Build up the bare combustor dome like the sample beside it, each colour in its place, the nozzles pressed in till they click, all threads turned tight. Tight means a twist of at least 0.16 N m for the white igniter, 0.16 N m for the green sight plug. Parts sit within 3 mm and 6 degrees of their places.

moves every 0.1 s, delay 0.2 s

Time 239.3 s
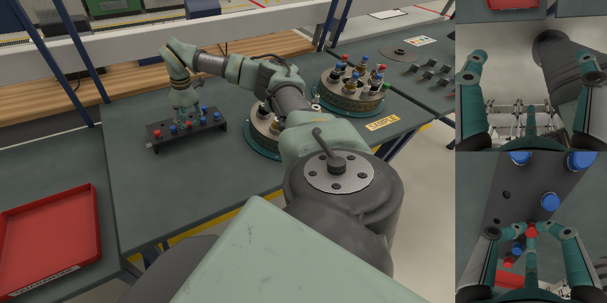C549 R470631394500600500543500410016t500485646i514508646m486509646e534573364 L420558253500600500560500580142t500582647i571459647m429459647e387517194 E447549

R501477498
R500470498
R501465498
R501460499
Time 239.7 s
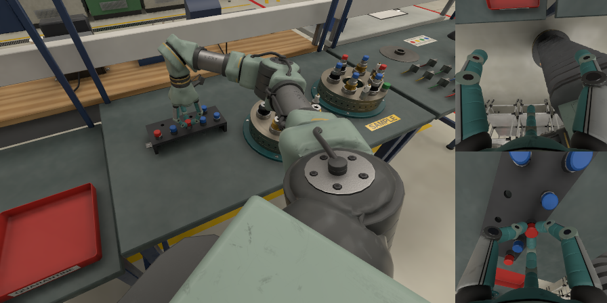C549 R470627394500600500543500410016t500485646i514508646m486509646e535570365 L420558253500600500560500580142t500582647i571459647m429459647e387517194 E447549

R506452499
R514443500
R525440500
R537441501
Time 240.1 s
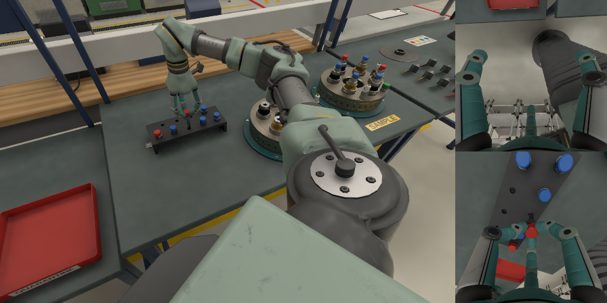C549 R471614394500600500543500410016t500485645i514508646m486509646e536562366 L420558253500600500560500580142t500582647i571459647m429459647e387517194 E447549

R547448501500499500500
R556455502i464480468
R561464502
R565471503500499500500
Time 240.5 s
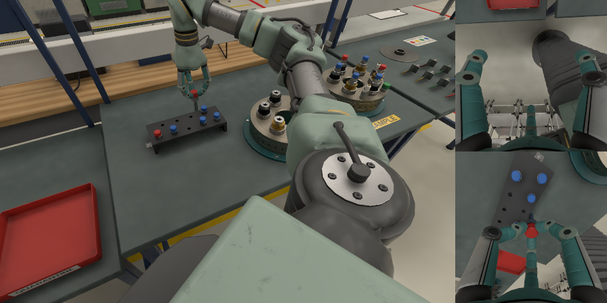C549 R483596395500600500543500410016t500485645i514508646m486509646e547553365 L420558253500600500560500580142t500582647i571459647m429459647e387517194 E447549

R567477503
R569482503
R570487502500499499500
R571490503
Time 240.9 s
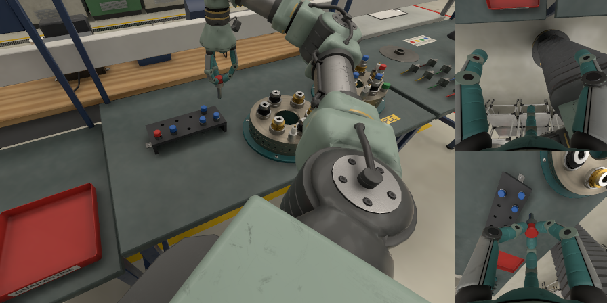C549 R504587397499600500544501410016t500485645i514508646m486509646e564549361 L420558253500600500560500580142t500582647i571459647m429459647e386517194 E447549

R571494503
R571496503500499500500
R571500503
R571502503500499500500
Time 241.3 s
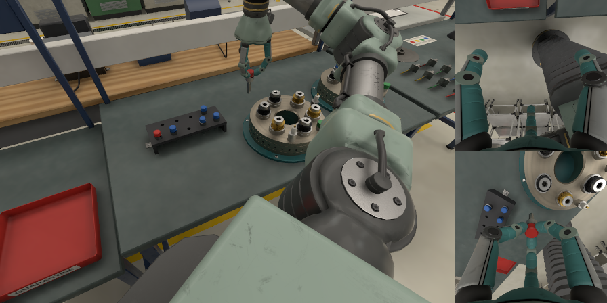C549 R527584399500600500545500411016t500485645i514508646m486509646e579551354 L420558253500600500560500580142t500582647i571459647m429459647e386517194 E447549

R570505503i463481468
R570507503e531505477 Le500501502
R570511503500499499500e529501476
R569514503e528495475 Le500500502
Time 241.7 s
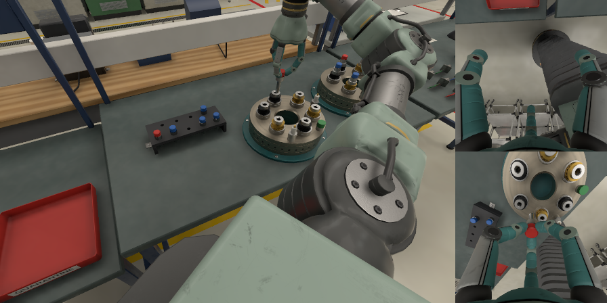C549 R550586400499600500546500411016t500485645i514509646m486509646e590554347 L419558253500600500560500580142t500582647i571459647m429459647e386517194 E447549

R564518503e524493476
R556521502501499500500e520495481
R543522501
R527521500
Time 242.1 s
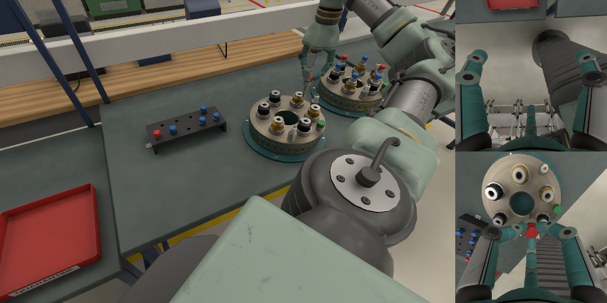C549 R572591402500600500547500412016t500485645i514509646m486509646e599552339 L419558253500600500560500580142t500582647i571459647m429459647e386517194 E447549

R514517499
hold
hold
hold
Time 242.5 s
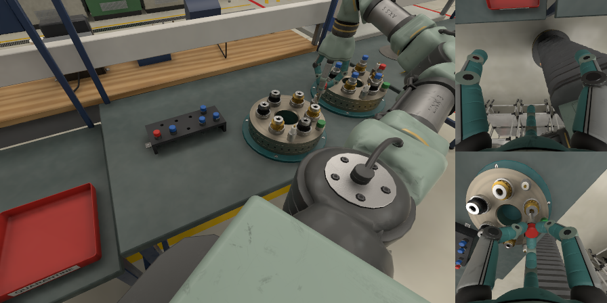C549 R581598403500600500547500412016t500485645i514509646m486509646e601553336 L419558253500600500560500580142t500582647i571459647m429459647e386517194 E447549

hold
R499500498
R499502498
R499505498
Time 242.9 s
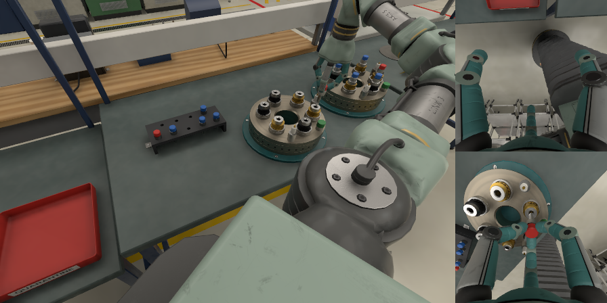C549 R581599402500600500547501412016t500485645i514509646m486509646e602553336 L419558253500600500560500580142t500582647i571459647m429459647e386517194 E447549

R499509498
R500511498
R500514498
R500514498
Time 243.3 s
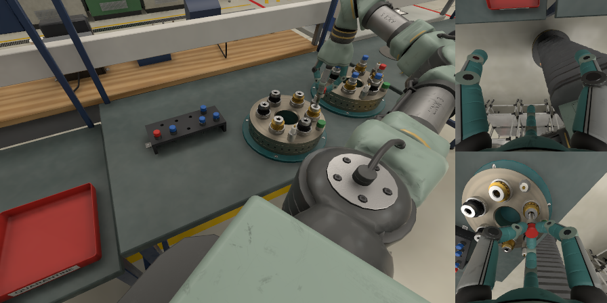C549 R581602402500600500547500412016t500485645i514509646m486509646e602554335 L419558253500600500560500580142t500582647i571459647m429459647e386517194 E447549

R500515498
R500515498
R500517498
R500518499
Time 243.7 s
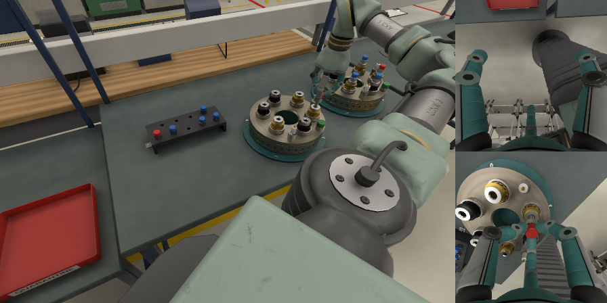C549 R581607403500600501547501412016t500485645i514509646m486509646e603556335 L419558253500600500560500580142t500582647i571459647m429459647e386517194 E447549

R502520499i465479469m536478468
R503522500
R503522501
R503517500
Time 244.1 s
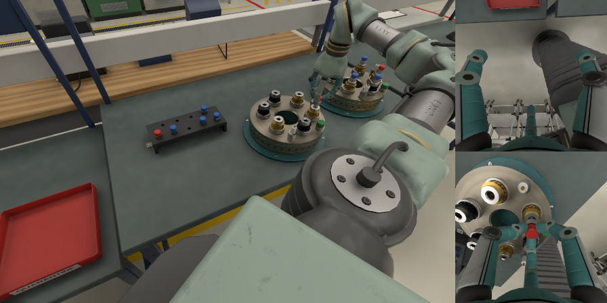C549 R581611403500600501547501412016t500486645i513509645m486509646e603557336 L419558254500600500560500580142t500582647i571459647m429459647e386517195 E447549

R503513499
R503512498499500499500e498506502
hold
hold
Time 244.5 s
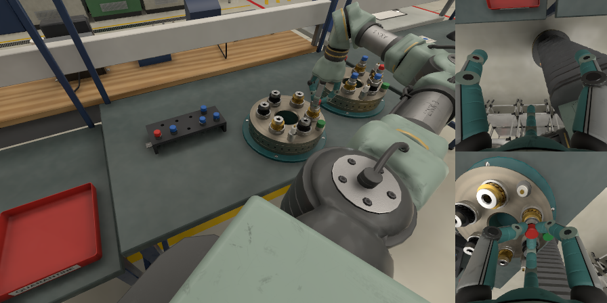C549 R581613404499600501547502412016t500485645i514508645m486509645e603557337 L419558254500600500560500580142t500582647i571459647m429459647e386517195 E447549

hold
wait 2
R501505498t500516492i480488488m520488488
R500500498t500501500i499500500m501500500
R500500499t500499500i500501500m499501500
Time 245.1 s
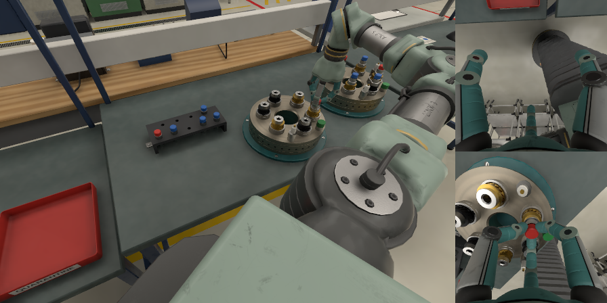C549 R581613404500600501547501412016t500485645i514508645m486509645e603558337 L419558254500600500560500580142t500582647i571459647m429459647e386517195 E447549

R500499499t500498500i501501500m498501500
R500492498t500497500i502501500m498501500
R499481497t500491500i507503500m493503500
R497466497t500490500i509505500m491504500
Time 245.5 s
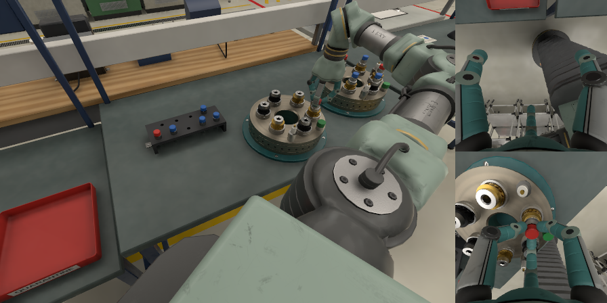C549 R580613403500600500547500412022t500483645i516510646m484511646e602557335 L419557253500600500560500580142t500582647i571459647m429459647e386517194 E447549

R492455498t500492501i507504501
R480450500t500496501i504502501m496502501
R467451501t500498501
R452462501
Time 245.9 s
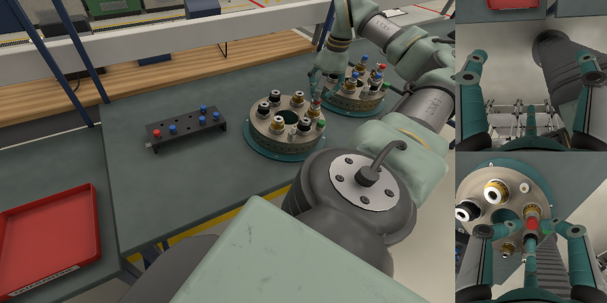C549 R579602403500600500547500412040t500473646i524514646m476514646e601553337 L419557253500600500560500580142t500582647i571459647m429459647e386517194 E447549

R441474501499500500500
R435488501
R433498501
R433506501
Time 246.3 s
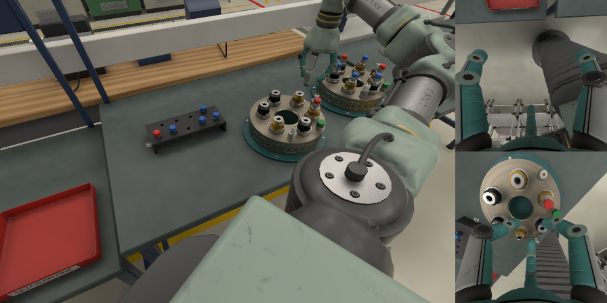C549 R564591403500600500547500412042t500472647i525514647m475515647e593551344 L419558253500600500560500580142t500582647i571459647m429459647e386517194 E447549

R433510501
R433514501
R434517500
R435520501e458508524
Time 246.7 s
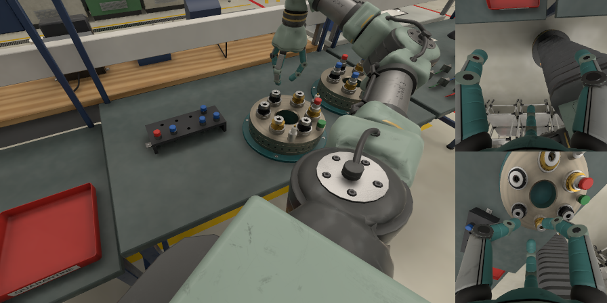C549 R542593404501600499547499412042t500472647i525514647m475515647e582553352 L419558253500600500560500580142t500582647i571459647m429459647e386517194 E447549

R436522500e456509522
R437525501e455509520
R439529501
R442534501
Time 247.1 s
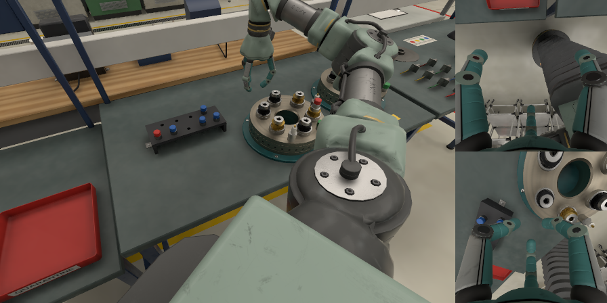C549 R520600405501600499547499412042t500472647i525514647m475515647e569556359 L420558253500600500560500580142t500582647i571459647m429459647e386517194 E447549

R447538500
R457541500
R468540499500500500500
R481534499
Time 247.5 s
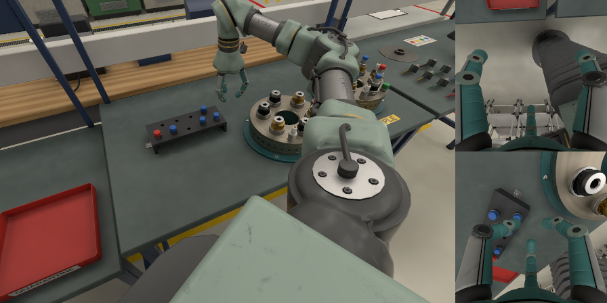C549 R501612406501600499547499412042t500472647i525514647m475515647e555561363 L420558253500600500560500580142t500582647i571459647m429459647e386517194 E447549

R490526498
R496515498
hold
hold
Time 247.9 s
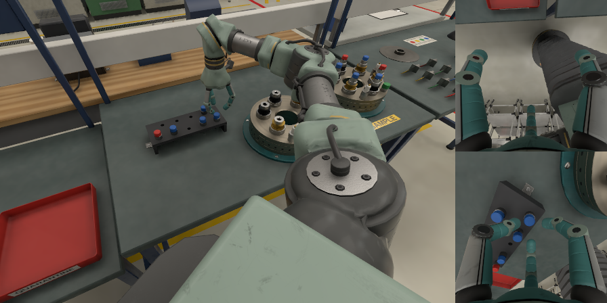C549 R495623406501600499547498412042t500472647i525514647m475515647e551566364 L420558253500600500560500580142t500582647i571459647m429459647e386517194 E447549

hold
hold
R500505500t500505500i496497500m505497500
R500511500
R501515500t500505500i496497500m505497500
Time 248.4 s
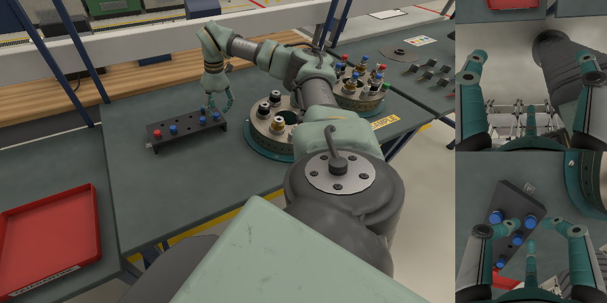C549 R495625406501600499547499412042t500472647i525514647m475515647e551567364 L420558253500600500560500580142t500582647i571459647m429459647e386517194 E447549

R500514499501500501500t500505500i495498500m505497500
R500510498t500505500i495498500m505497500
R500506498t500505500i495498500m505497500
Rt500505500i495497500m505497500
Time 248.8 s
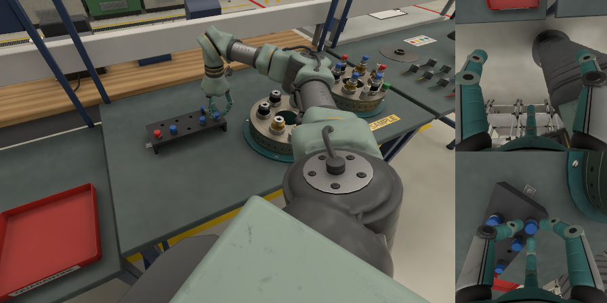C549 R495630406500600499547499412028t500479647i520511647m481511647e551569363 L420558253500600500560500580142t500582647i571459647m429459647e386517194 E447549

Rt500505500i495497500m505497500
R501499499501500500500t500501499i499499499m502499499
Rt500513494i484491491m517490490
Rt500524485i471483477m530482476
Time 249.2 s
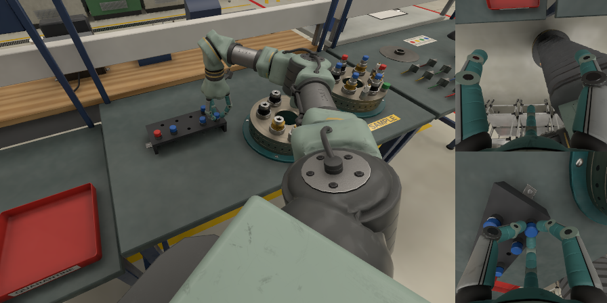C549 R494631406500600500547500412020t500483647i516509647m485509648e551569363 L420558253500600500560500580142t500582647i571459647m429459647e386517194 E447549

Rt500532478i463478466m538478465
R500498498t500531479m537479466
Rt500530480i464479468m537479467
R500493498
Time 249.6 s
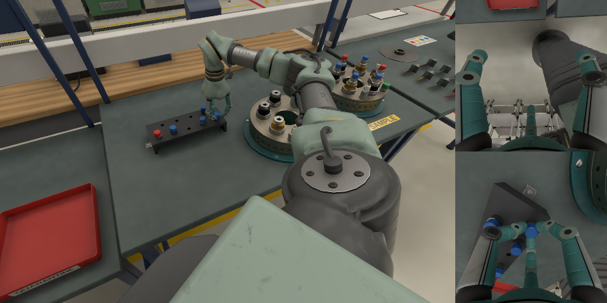C549 R495631406500600500547500412016t500485646i514509646m486508646e551569363 L420558253500600500560500580142t500582647i571459647m429459647e386517194 E447549

R500486498t500527482i466480471m535480470
R500478499t500522487i472483479m529483478
R500473498t500521488i473483480m528484480
R501468498t500523487i471482478m530483478
